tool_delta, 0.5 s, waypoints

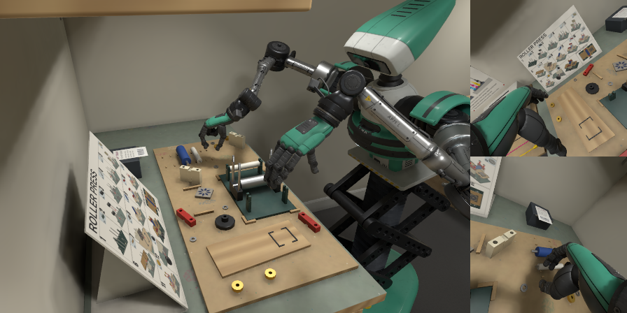R -80 524 1052, -14 99 -1, -97 -14 21, 27, tips 15 26 125, 24 68 125, 6 68 125, -10 40 66, -21 40 59. L 131 375 617, 0 100 0, 94 0 35, 96, tips 15 12 123, 21 -106 124, 4 -106 125, -12 -107 122, -28 -104 102. Base. Camera 1415, 0 47 88, 100 -1 0

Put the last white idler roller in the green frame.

R457573533492507436501t500500500i500500500r500500500l500499501 L500500500 B500500500
